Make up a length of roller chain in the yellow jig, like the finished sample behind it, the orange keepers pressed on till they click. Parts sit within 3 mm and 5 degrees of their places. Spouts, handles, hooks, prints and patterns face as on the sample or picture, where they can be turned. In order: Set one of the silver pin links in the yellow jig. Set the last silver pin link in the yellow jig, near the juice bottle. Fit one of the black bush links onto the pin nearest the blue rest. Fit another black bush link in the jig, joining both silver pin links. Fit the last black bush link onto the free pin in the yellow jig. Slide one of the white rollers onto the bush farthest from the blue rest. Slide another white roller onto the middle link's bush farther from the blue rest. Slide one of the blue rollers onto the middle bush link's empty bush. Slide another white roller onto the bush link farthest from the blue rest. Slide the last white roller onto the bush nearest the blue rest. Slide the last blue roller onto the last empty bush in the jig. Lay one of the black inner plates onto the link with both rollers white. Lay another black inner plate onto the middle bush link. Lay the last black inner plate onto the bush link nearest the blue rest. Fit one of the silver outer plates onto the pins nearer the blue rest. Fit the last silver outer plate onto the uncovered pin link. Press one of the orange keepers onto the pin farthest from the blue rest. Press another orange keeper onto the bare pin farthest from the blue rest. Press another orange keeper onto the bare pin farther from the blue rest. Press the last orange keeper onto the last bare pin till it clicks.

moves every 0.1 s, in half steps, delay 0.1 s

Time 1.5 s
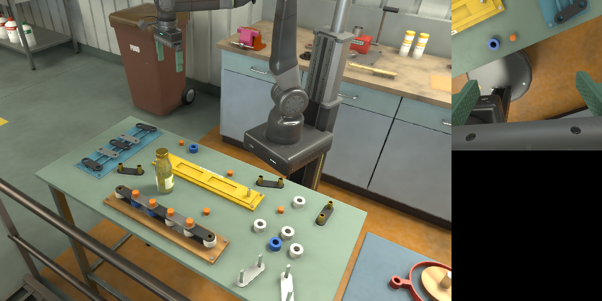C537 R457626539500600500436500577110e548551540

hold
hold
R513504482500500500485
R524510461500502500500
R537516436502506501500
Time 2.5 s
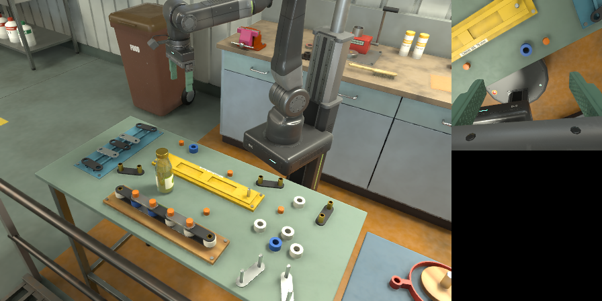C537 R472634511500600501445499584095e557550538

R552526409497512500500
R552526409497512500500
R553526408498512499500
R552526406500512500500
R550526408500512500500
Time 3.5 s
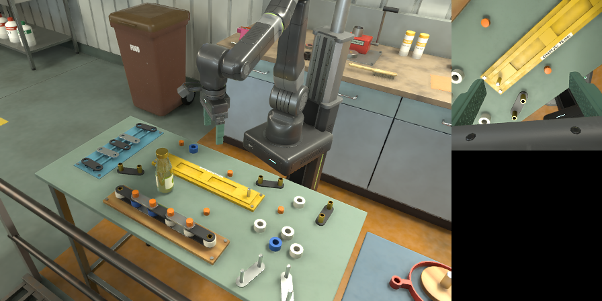C537 R499648463500600501465499594095e556551526

R550528408497512500500
R552528409498512499500
R552528409500512500500
R549528410500512500500
R549530410498512499500
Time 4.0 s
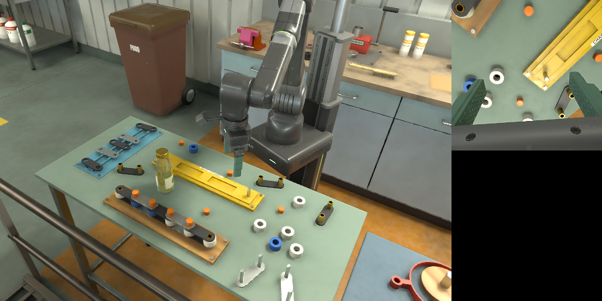C537 R513657437500600501477499597095e556556510

R551530411498512499500
R551532411497512500500
R550532412497512500500
R550532412498512499500
R550534412498512499500
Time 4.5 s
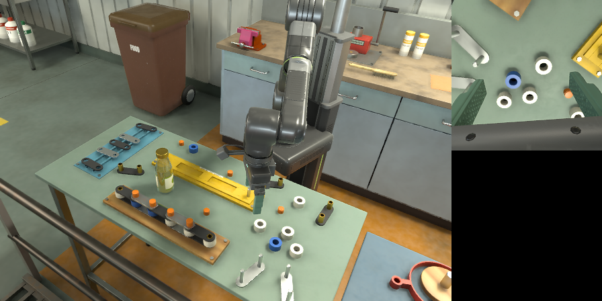C537 R529666410500600501490499599095e559566487

R548536414500512500500
R549536417500512500500
R549540417497512500500
R548544418497512500500
R545548422498512499500
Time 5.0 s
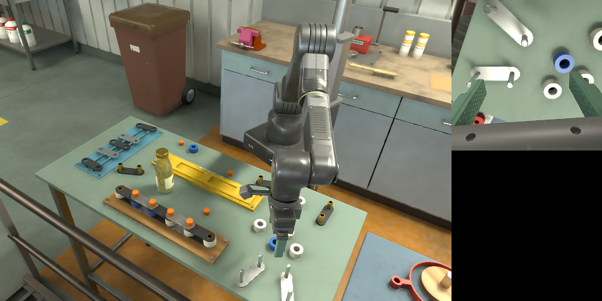C537 R541676388500600501500499600095e563578471

R541552428498512499500
R528550451498510499500
R516542475
R506520492497502500500
hold
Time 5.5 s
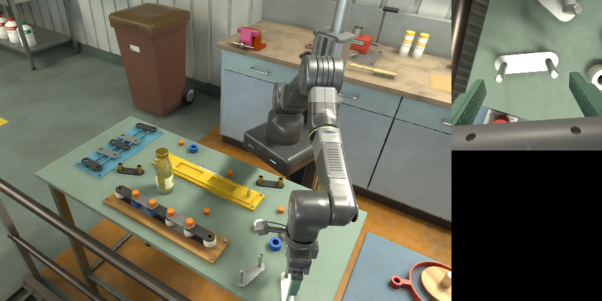C537 R549689373500600501508499600095e567594457

hold
R499498502500500500500
hold
hold
hold
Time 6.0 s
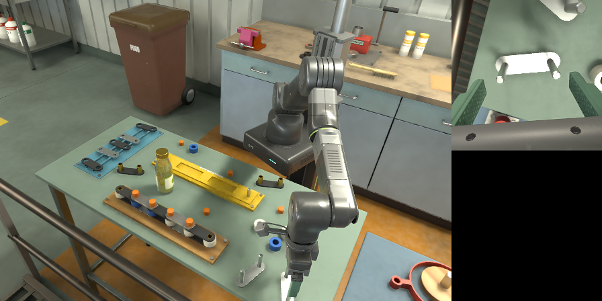C537 R549690373500600500509500600095e567594457

hold
R501496506
hold
hold
R500498503
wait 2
R500516503
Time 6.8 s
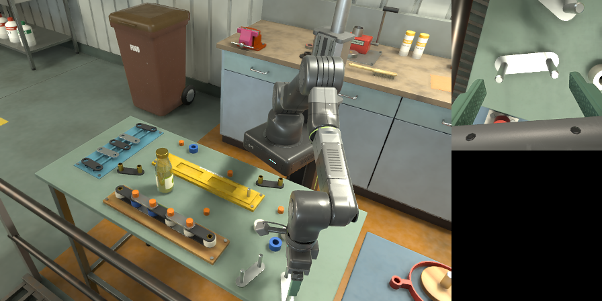C537 R549689374500600500509500600095e567594457

R500532503
R500538503
R500532503
R500518503
hold
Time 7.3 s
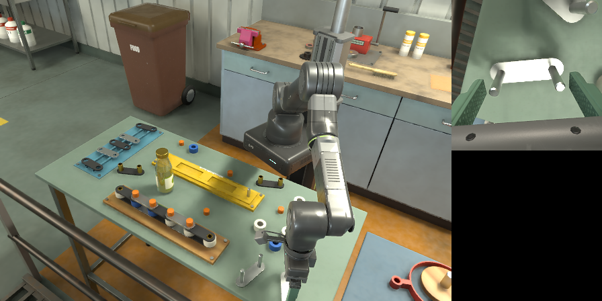C537 R549698374500600500509500600095e567597454

R500496503
hold
R500498503500500500460
R500498503500500500460
R500498503500500500460
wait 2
R500498503500500500460
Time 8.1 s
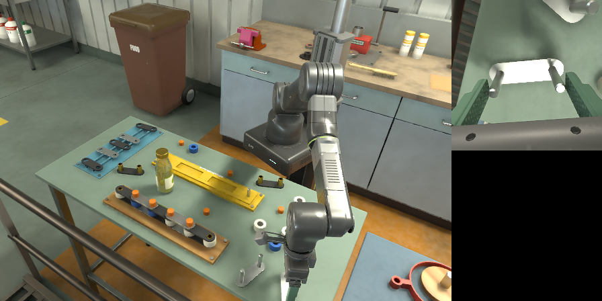C537 R549698374500600501509499600080e567597455

R500494503500500500490
R499478504500498500490
R497458508498496499490
R492434521497488500500
R483422540500480500500
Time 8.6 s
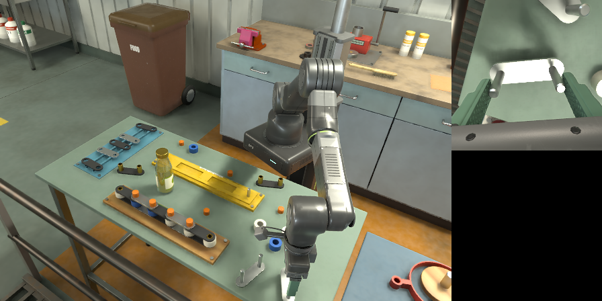C537 R548690375500600500504500600080e566592458

R474430563500474500500
R463450580500472500500
R461470590500472500500
R458486594502472501500
R457494595502472501500
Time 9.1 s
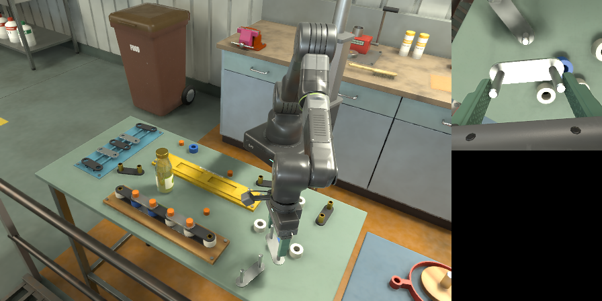C537 R539679396500600500478500598080e562575474

R457496595500474500500
R459496596500474500500
R459496596502472501500
R459498596502472501500
R457498595500474500500
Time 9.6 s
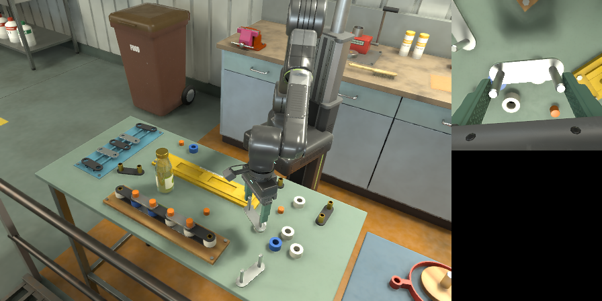C537 R527679422500600500453500588080e557564490

R457496595501474498500
R459496596501472498500
R459498596500472500500
R459498596502472501500
R457502595502472501500
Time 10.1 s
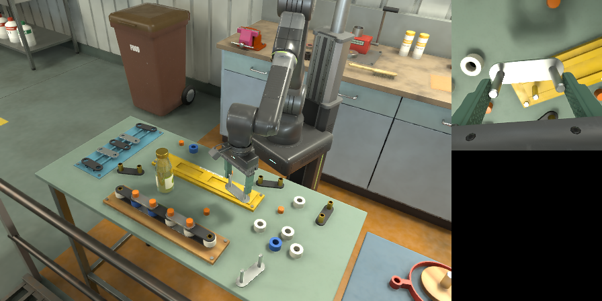C537 R515679448500600500432500573080e554558505

R460510592500474500500
R463528584500474500500
R468544571502474501500
R480548545502480501500
R492542521500488500500
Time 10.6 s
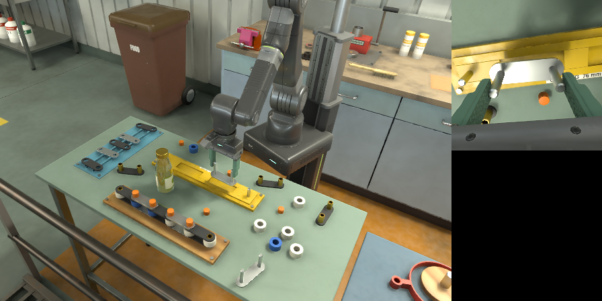C537 R506686468500600500417500556080e549557510

R500524507500494500500
hold
hold
hold
hold
hold
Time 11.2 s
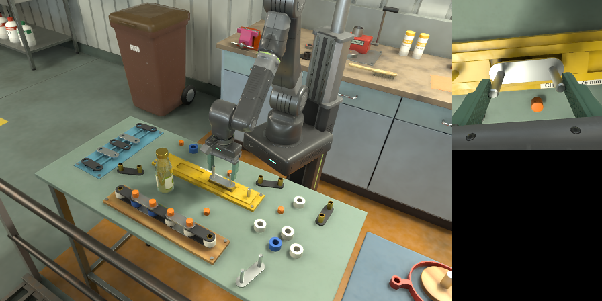C537 R506691469500600500415500553080e546558507

R500498500
R500500500
hold
R502498501
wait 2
R500504503
R502510504
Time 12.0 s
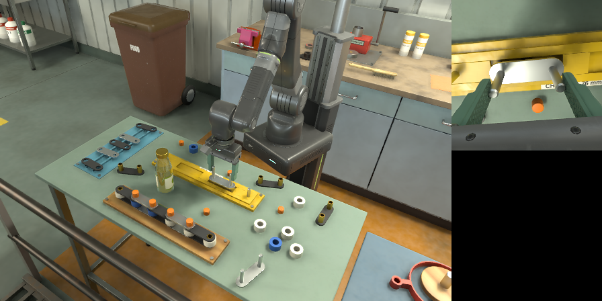C537 R506692469500600500415500553080e546559506

R502510504
R502506501
R498504499
R500500497
R503500500
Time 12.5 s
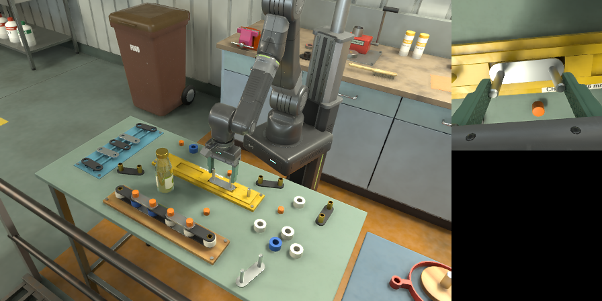C537 R506694469501600500415501553080e545560504

R506500502
R502500507
R496502509
R495504506
R500508500
